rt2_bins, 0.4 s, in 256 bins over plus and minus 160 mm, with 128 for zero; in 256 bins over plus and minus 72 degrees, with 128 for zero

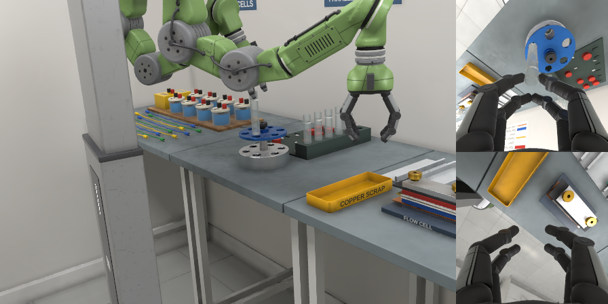R 338 -527 205, 0 0 -100, 79 -61 0, 42, tips 19 -28 146, 18 29 146, -18 29 147, -18 -29 147. L 318 -48 239, 31 -16 -94, 45 90 0, 18, tips 18 16 146, 18 -18 146, -18 -6 142, -18 6 142. Base. Camera -345 -1391 508, 36 89 -29, 91 -40 -8

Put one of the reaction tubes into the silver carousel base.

0 128 128 128 128 128 128 170 128 128 128 128 128 128 128 128 128 128 128 128 132 126 126 128 128 128 248 128 128 128 128 128 128 128 128 128 128 128 128 128 128 128
